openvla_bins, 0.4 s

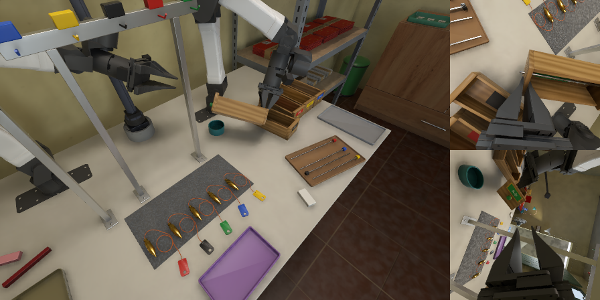R -149 -194 582, 95 31 9, 32 -83 -47, 24. L 128 -118 664, -25 91 32, -97 -26 -3, 7. Camera 1301, -2 -67 -74

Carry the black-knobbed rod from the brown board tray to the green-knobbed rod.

128 128 128 128 128 128 83 139 153 118 181 187 137 0
